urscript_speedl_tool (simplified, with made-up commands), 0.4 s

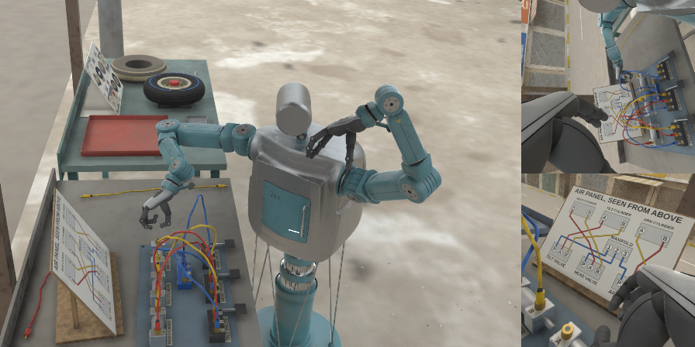R -271 1182 1673, 10 88 -46, -90 -11 -41, 13, tips 17 27 106, 17 67 108, 7 44 74. L 237 761 1447, -31 81 -50, 80 -6 -60, 96, tips 15 12 123, 21 -106 124, 4 -106 125. Base. Camera 2153, 3 49 87, 100 -7 0

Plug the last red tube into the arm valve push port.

right: speedl(in_tool([-0.222, 0.138, 0.007, 0.01, -0.50, 0.15]), a=5)
right: rq_move(218)
right: set_thumb([0.000, 0.000, 0.000])
right: set_index([0.000, 0.000, 0.000])
right: set_middle([0.000, 0.000, 0.000])
left: speedl(in_tool([0.000, 0.000, 0.000, 0.00, 0.00, 0.00]), a=5)
left: rq_move(0)
left: set_thumb([0.000, 0.000, 0.000])
left: set_index([0.000, 0.000, 0.000])
left: set_middle([0.000, 0.000, 0.000])
set_base([0.000, 0.000, 0.000])
